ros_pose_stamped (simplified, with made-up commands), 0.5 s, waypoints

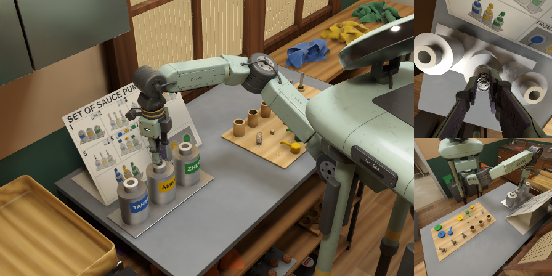R 535 425 170, 0 0 -100, 61 -79 0, 18. Base. Camera -486 831 1042, 70 -39 -60, -50 -86 -3
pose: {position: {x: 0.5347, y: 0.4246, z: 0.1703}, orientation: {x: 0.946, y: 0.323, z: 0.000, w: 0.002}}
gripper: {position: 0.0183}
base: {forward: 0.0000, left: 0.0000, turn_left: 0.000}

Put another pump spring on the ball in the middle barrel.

pose: {position: {x: 0.5350, y: 0.4247, z: 0.1589}, orientation: {x: 0.946, y: 0.323, z: 0.000, w: 0.001}}
gripper: {position: 0.0145}
base: {forward: -0.0002, left: -0.0001, turn_left: 0.000}
